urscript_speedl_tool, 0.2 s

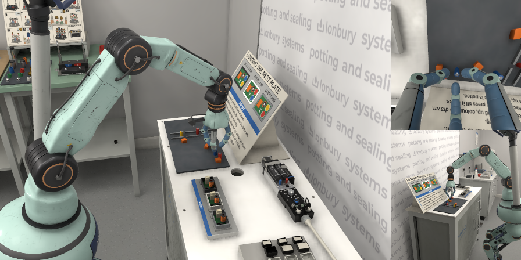R 69 790 1151, -1 100 0, 19 0 98, 27, tips 0 -22 146, 18 11 146, -19 10 147. Base. Camera 845, 0 53 85, 100 0 0

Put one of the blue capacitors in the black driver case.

speedl(in_tool([-0.001, 0.002, 0.053, 0.00, 0.00, 0.00]), a=5)
rq_move(202)
set_thumb([0.000, 0.000, 0.000])
set_index([0.000, 0.000, 0.000])
set_middle([0.000, 0.000, 0.000])
set_base([0.000, 0.000, 0.00])
